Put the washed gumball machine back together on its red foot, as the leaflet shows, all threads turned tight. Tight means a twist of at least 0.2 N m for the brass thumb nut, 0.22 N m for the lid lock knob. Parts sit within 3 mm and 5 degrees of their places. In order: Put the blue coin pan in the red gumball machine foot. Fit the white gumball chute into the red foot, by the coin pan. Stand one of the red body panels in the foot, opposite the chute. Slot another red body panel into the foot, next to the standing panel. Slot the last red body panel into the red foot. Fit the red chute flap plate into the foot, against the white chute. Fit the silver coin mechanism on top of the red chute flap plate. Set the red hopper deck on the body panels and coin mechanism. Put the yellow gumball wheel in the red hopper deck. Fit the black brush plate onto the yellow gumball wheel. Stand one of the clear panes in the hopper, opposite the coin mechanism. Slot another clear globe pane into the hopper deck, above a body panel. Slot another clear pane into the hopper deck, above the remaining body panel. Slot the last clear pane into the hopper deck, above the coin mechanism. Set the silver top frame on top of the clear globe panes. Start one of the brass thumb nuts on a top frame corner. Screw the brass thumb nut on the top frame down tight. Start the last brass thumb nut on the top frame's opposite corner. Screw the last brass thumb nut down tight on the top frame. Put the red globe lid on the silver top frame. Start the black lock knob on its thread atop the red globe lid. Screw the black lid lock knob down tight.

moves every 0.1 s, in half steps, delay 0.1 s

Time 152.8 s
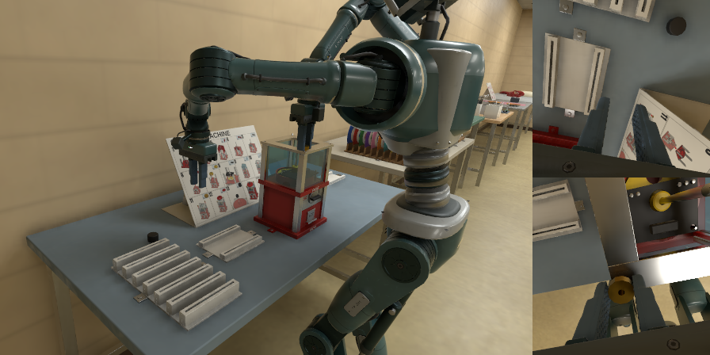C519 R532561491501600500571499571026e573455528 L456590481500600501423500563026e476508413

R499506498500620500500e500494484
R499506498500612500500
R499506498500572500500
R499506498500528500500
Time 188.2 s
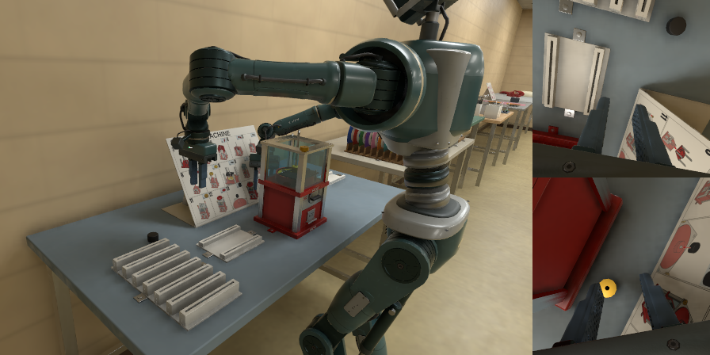C519 R506618545499591458400500502041e575536563 L456590481500600501423500563026e476508413

R515512509
hold
hold
R499500498
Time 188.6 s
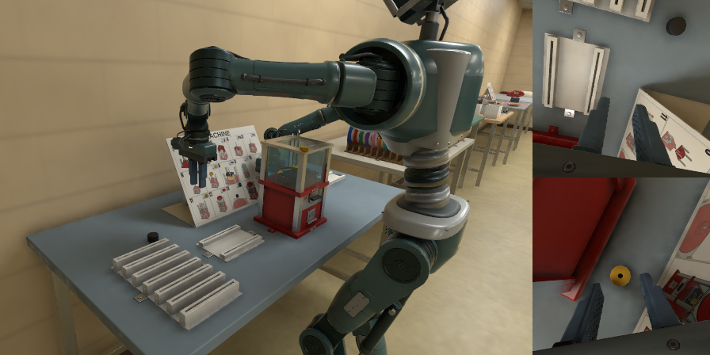C519 R510621547499591458400500503041e578537566 L456590481500600501423500563026e476508413

hold
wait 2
R499500498
hold
hold
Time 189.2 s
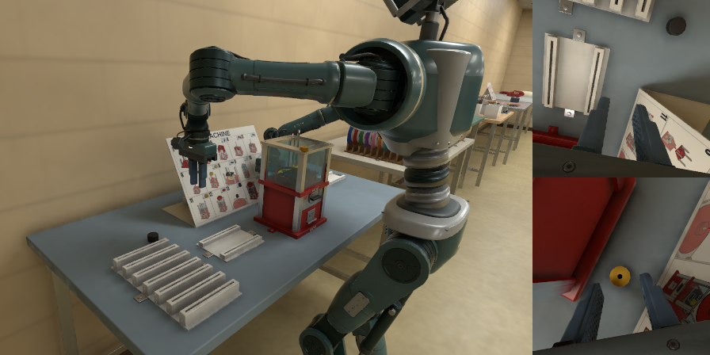C519 R510621547499591458400500502041e578538566 L456590481500600501423500563026e476508413

hold
R504522492500504500500
R506544485500510500500
R506550485
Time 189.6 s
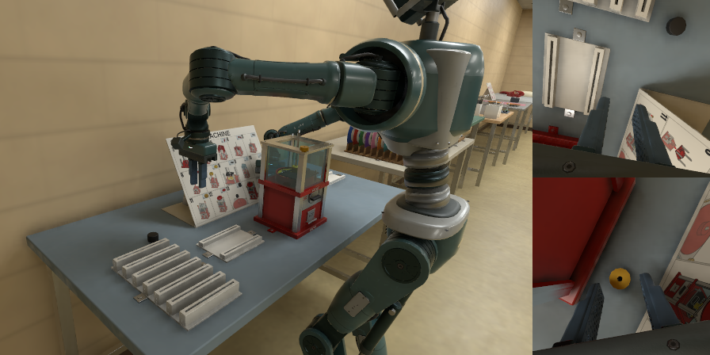C519 R510624546498591458400500504041e578538565 L456590481500600501423500563026e476508413

R501538492
R499522493
hold
hold
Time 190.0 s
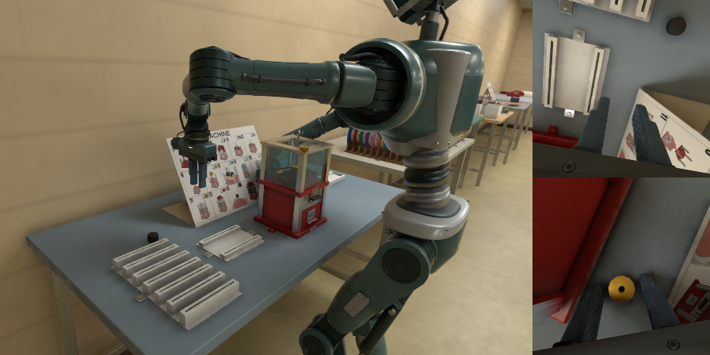C519 R511631544497591458400500507041e577543562 L456590481500600501423500563026e476508413

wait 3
R500498503
hold
R501500502
hold
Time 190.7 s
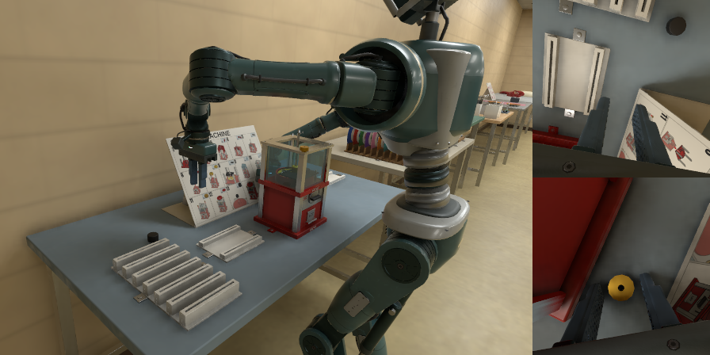C519 R511631544497591458400500507041e577543562 L456590481500600501423500563026e476508413

hold
R500500500500500500460
hold
hold
hold
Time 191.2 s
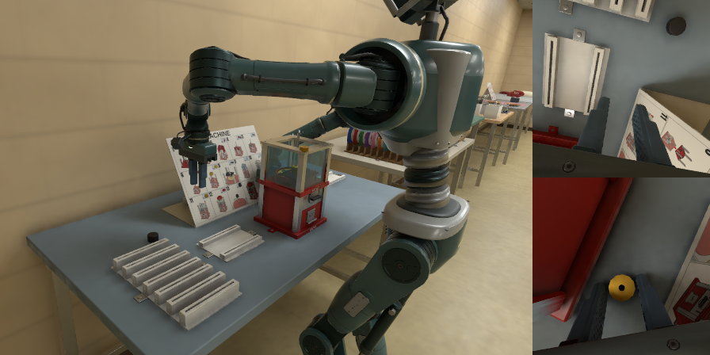C519 R511631544497591458400500507028e577543562 L456590481500600501423500563026e476508413

hold
hold
R500496500
R502478506
R504454515
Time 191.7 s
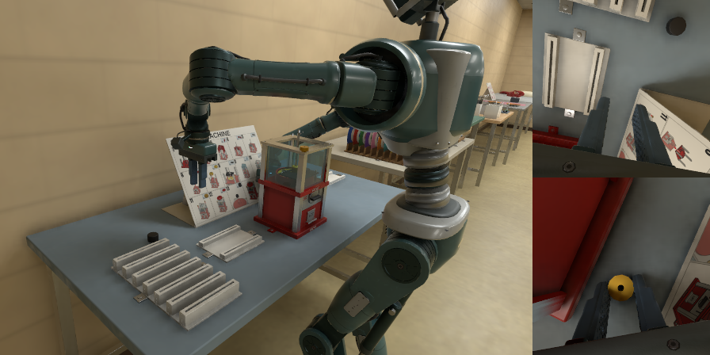C519 R511631544497591458400500507026e578543562 L456590481500600501423500563026e476508413

R508432525
R510416531
R510402531500502500500
R508392522
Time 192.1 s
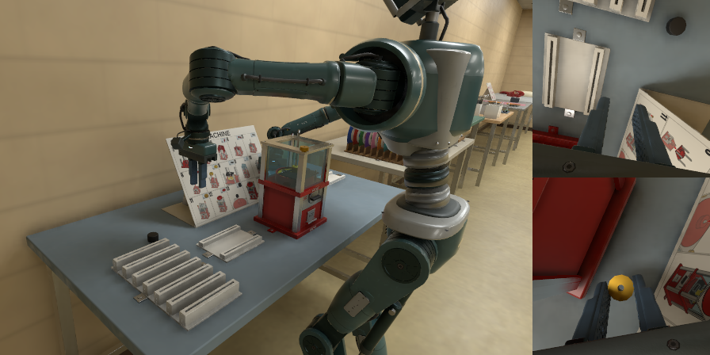C519 R512618549497591458400500507026e582535570 L456590481500600501423500563026e476508413

R506386513499504498500
R502386506499504498500e519434526
R501386502499504498500
R502386499500504500500
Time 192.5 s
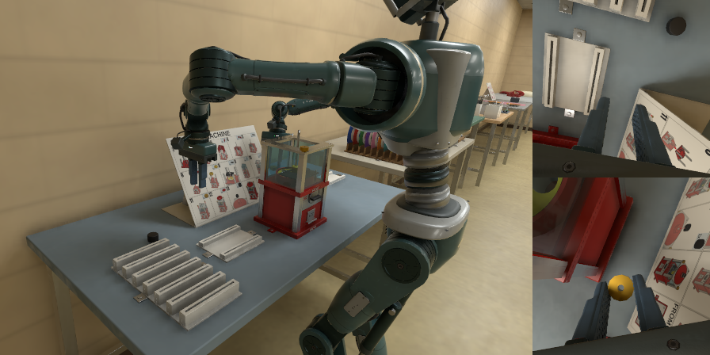C519 R513594552495591459400500510026e588522578 L456590481501600501423500563026e476508413

R505386496500504500500
R511386494499504498500
R523392484499504498500
R535402476500506500500
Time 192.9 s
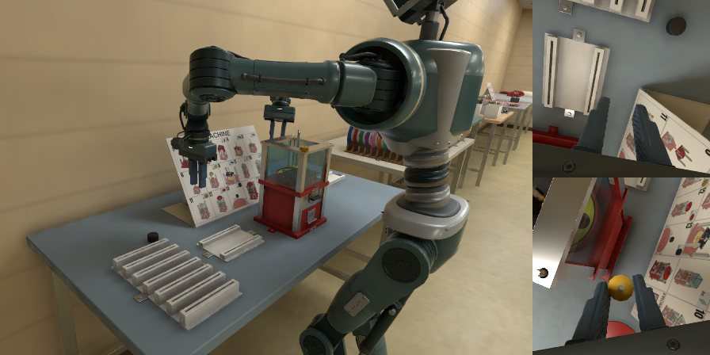C519 R514570552494591459401500513026e592509581 L456590481501600501423500563026e476508413

R549426468e547458516
R556454464497502500500e548468515
R546492470
R529518481
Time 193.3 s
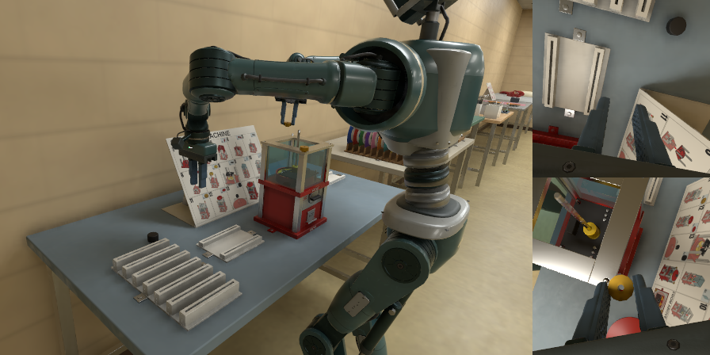C519 R524553545493591459401499516026e601500585 L456590481501600501423500563026e476508413

R514520491
hold
hold
hold
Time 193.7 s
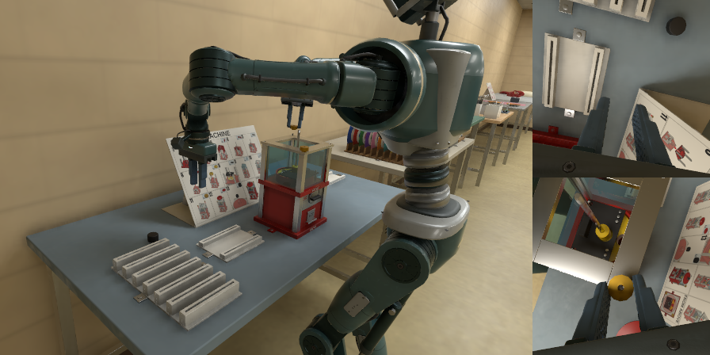C519 R528556543493591458401500516026e604501586 L456590481500600501423500563026e476508413

R498504501502500499500
R497510503
R496516501
R498520501
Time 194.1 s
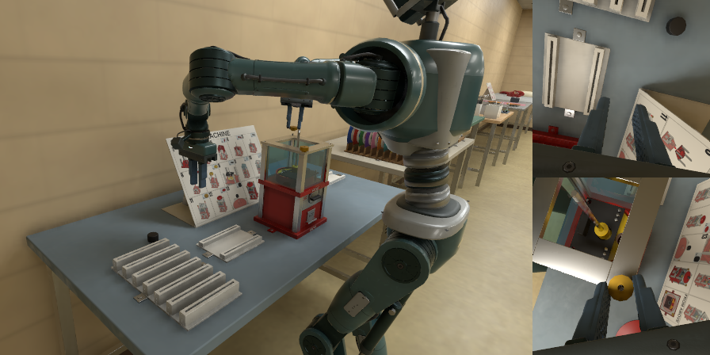C519 R527557543494591459401500516026e604501585 L456590481500600501423500563026e476508413

R500518500
R500514500
hold
hold
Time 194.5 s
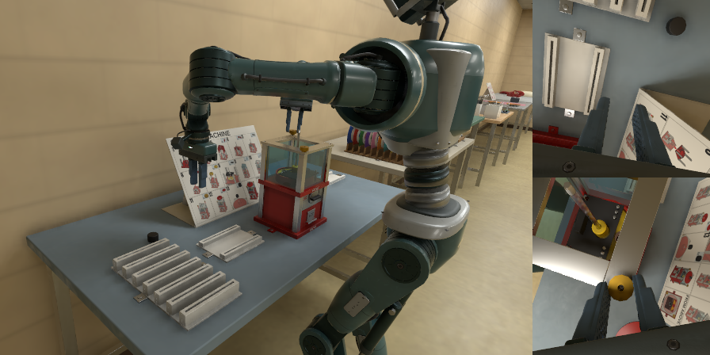C519 R527560543494591459401500516026e603503586 L456590481500600501423500563026e476508413

hold
R500506500500530500500
R500506500500558500500
R500506500500570500500
R498506501502572499500
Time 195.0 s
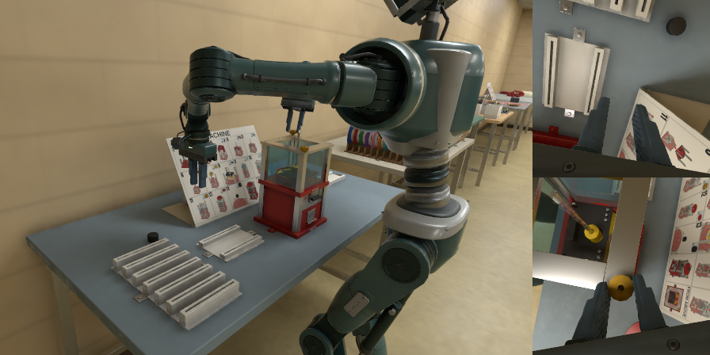C519 R527560543485591461407500536026e607502587 L456590481500600501423500563026e476508413

R498506501500572497500e525474502
R498506501499572498500
R498506501500572500500
R500506500500572500500
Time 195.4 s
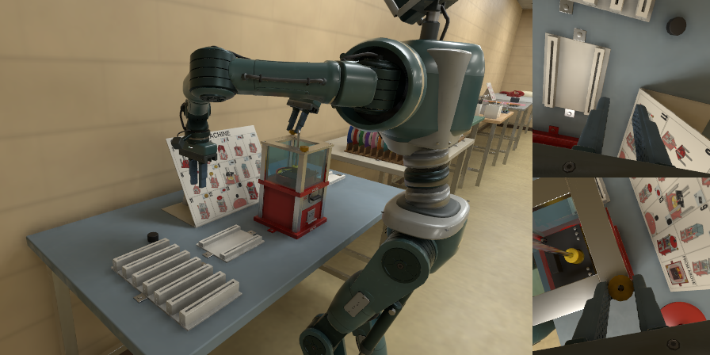C519 R527560543468591474437500578026e613498587 L456590481500600501423500563026e476508413

R500506500500572500500
R500506500499572498500
R500506500499572498500
R500506500499568498500e460484486
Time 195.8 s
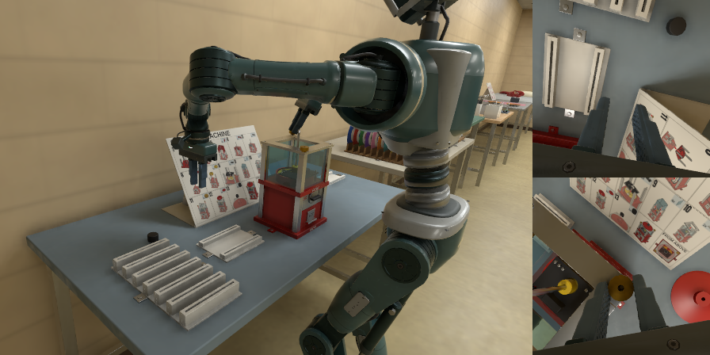C519 R527560543459591494484499599026e612494586 L456590481500600501423500563026e476508413

R500506500499542498500
R499506498500516500500
hold
hold
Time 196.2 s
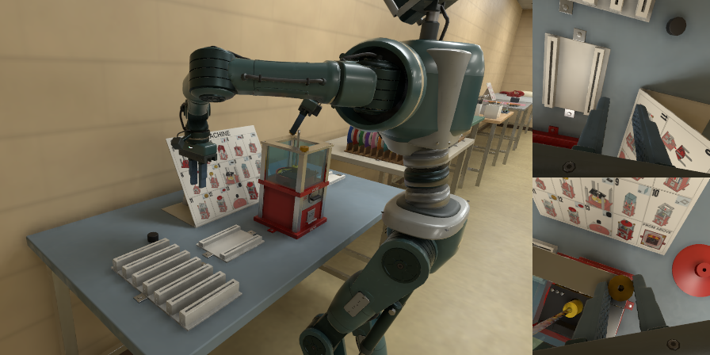C519 R527560544459591508516499599026e607491584 L456590481500600501423500563026e476508413

R500506500499500498510
R500506500499500498509
hold
hold
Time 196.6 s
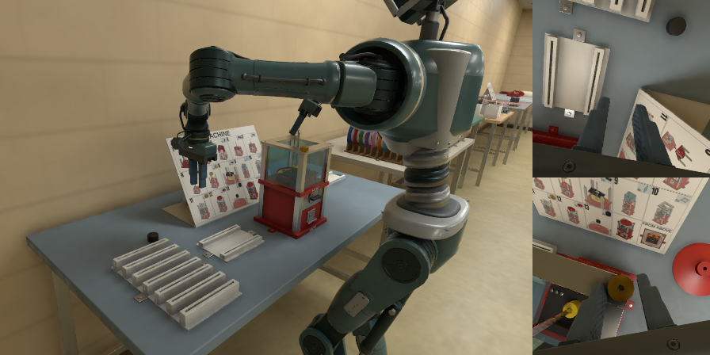C519 R527561544460591507517499599035e606491585 L456590481500600501423500563026e476508413

R500498500500494500500
R499498498501464492500
R500498500499434483500
R500500500502418480500
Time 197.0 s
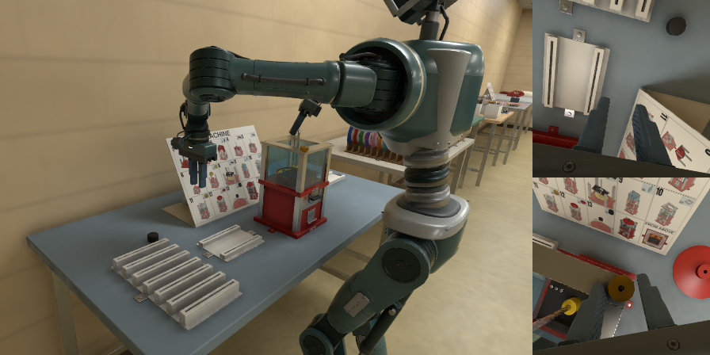C519 R527561543462592503506499600035e607492585 L456590481500600501423500563026e476508413

R500500500503414482500
R502502499508414481500
R502502499510414484500
R500502500513414484500e457500486
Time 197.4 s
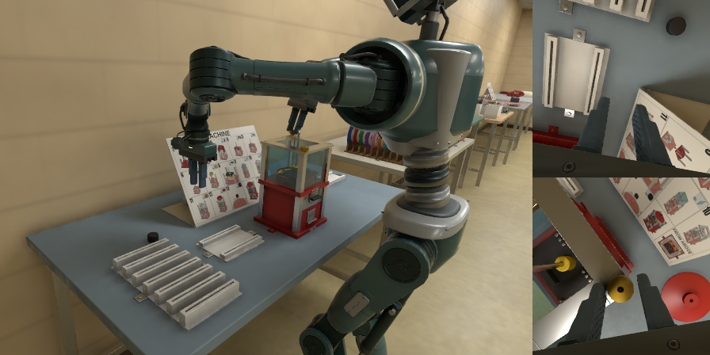C519 R527561543479597487448500585035e605494585 L456590481500600501423500563026e476508413

R500502500515414487500
R500502500518414490500
R500502500518414493500
R501502502517414496500e469492484
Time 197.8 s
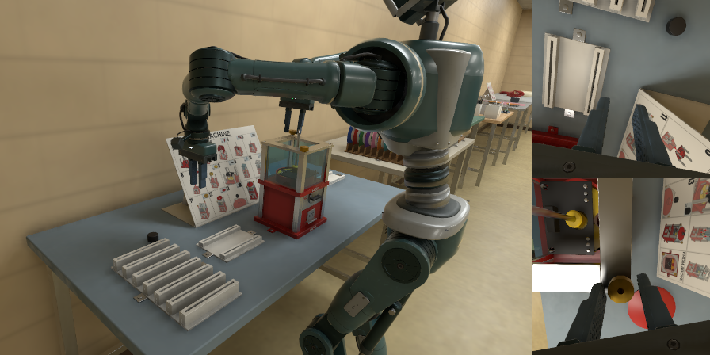C519 R527561543496599489407501538035e596494582 L456590481500600501423500563026e476508413

R501502502517414499500
R500500500513414500500
R500500500504416499500
R500500500500416500500
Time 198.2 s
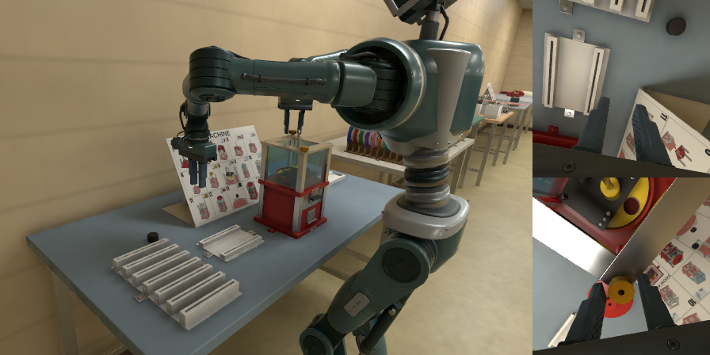C519 R527561544501600500403501475035e592493579 L456590481500600501423500563026e476508413

R500500500498414501500
R500500500500414500500e501504502
R500500500500416500500
R500500500499416498500
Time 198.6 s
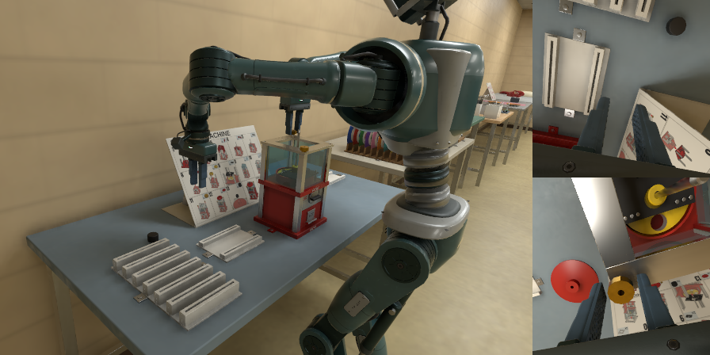C519 R527561544501600500436501423035e592495580 L456590481500600501423500563026e476508413

R500500500499420498500
R498500501500450500500
R500500500500482500500
hold
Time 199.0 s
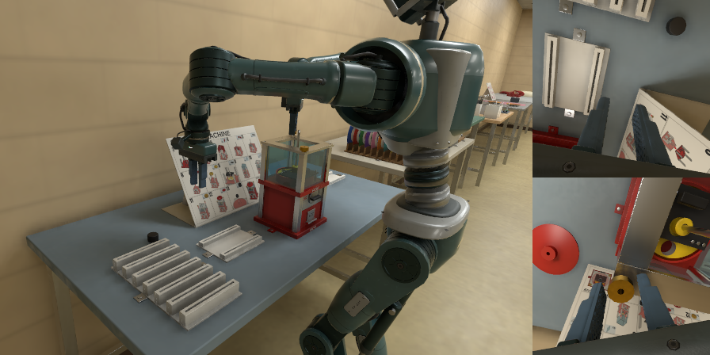C519 R527561544501600500483500401035e592497580 L456590481500600501423500563026e476508413

R500500500500500500500
R500502500500500500465
hold
R500500500
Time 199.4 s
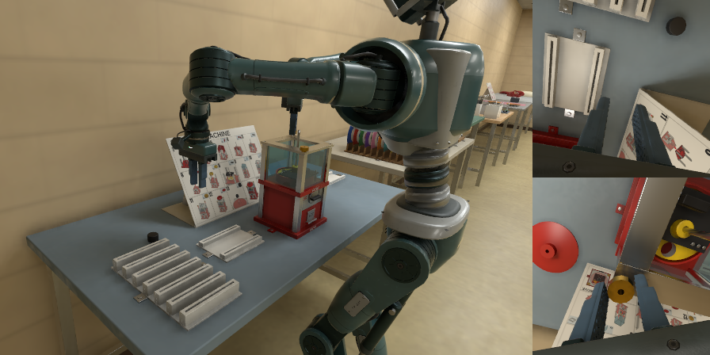C519 R527561544501600500484500401027e592497580 L456590481500600501423500563026e476508413

hold
R500500500500508500500
R500500500500550500500e502490499
R500500500500594500500
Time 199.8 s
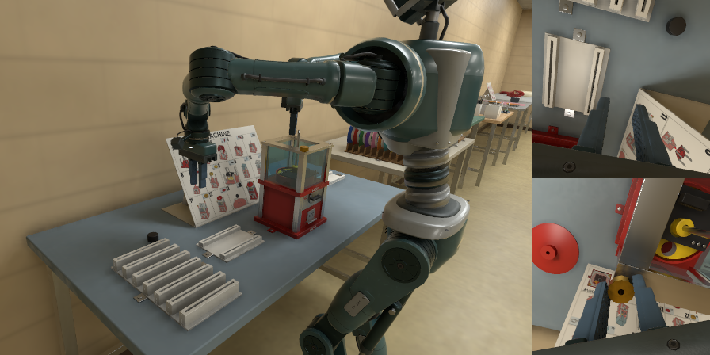C519 R527561544501600500478500402026e592497580 L456590481500600501423500563026e476508413

R500500500501616502500
R500500500501620502500
R500500500502620499500e495484494
R500500500502620499500
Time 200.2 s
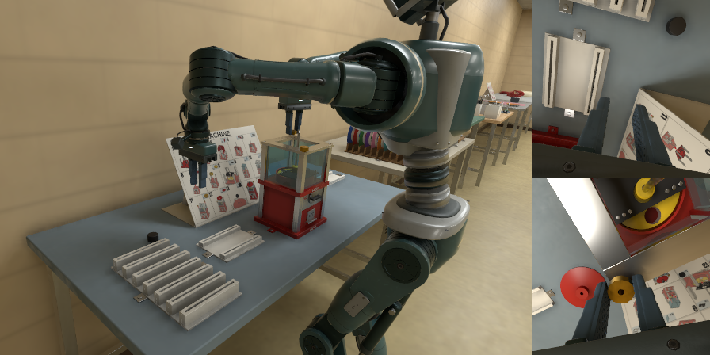C519 R527561544501600500413501451026e592495580 L456590481500600501423500563026e476508413

R499500498501622502500
R499500498501622502500
R499500498500620500500e498482494
R499500498500620500500
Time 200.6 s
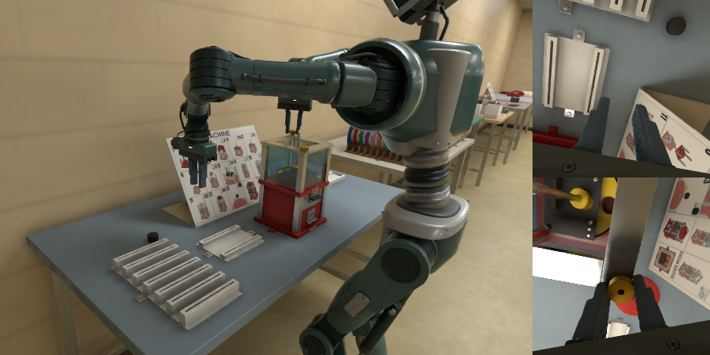C519 R527562544502600500407501537026e591492579 L456590481500600501423500563026e476508413

R499500498501620502500
R499500498501620502500
R499500498502620499500
R499500498502622499500e495480491
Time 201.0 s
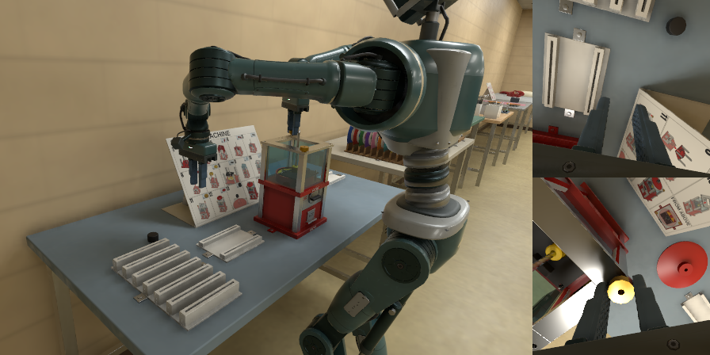C519 R528562544502600500469501595026e591489578 L456590481500600501423500563026e476508413

R499500498501622502500
R499500498501620502500
R499500498503620500500
R499500498502620499500e495478488
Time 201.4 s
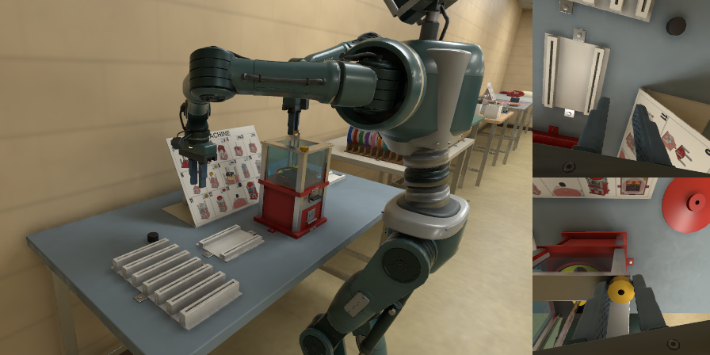C519 R527562544502600499554500584026e591485577 L456590481500600501423500563026e476508413

R499500498500620500500
R499500498501620502500
R499500498503622500500
R499500498502622499500e494472484
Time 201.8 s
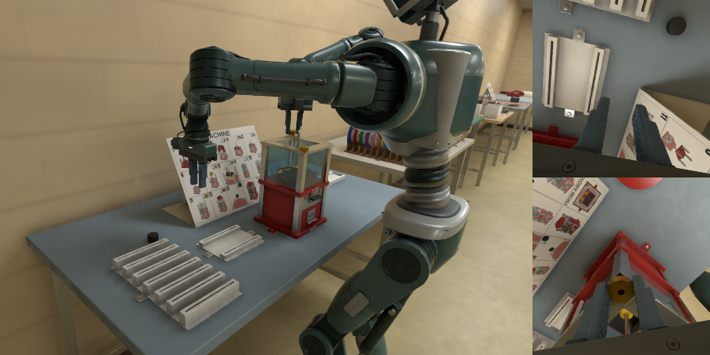C519 R527562544501600500599499511026e591481575 L456590481500600501423500563026e476508413

R499500498500620500500
R499500498500612500500
R499500498500572500500
R499500498500528500500
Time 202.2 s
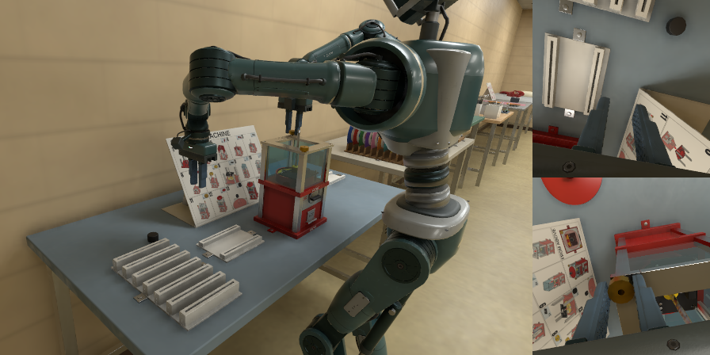C519 R527562544501600500575499434026e590475571 L456590481500600501423500563026e476508413

hold
hold
R499500498500498500510
R499500498500498500509
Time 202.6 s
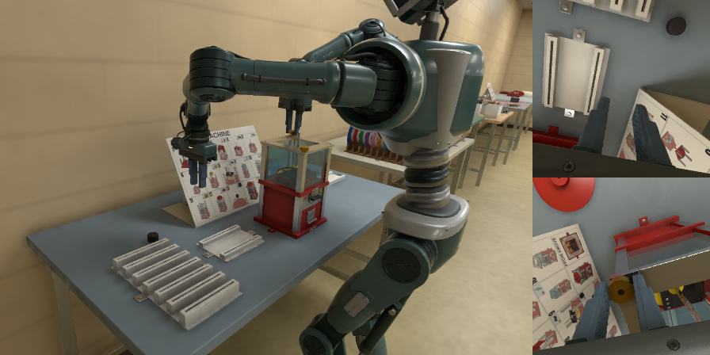C519 R527562544501600500572499430026e589475571 L456590481500600501423500563026e476508413

hold
R501500502
R501500502500492500500
R501500502500452500500
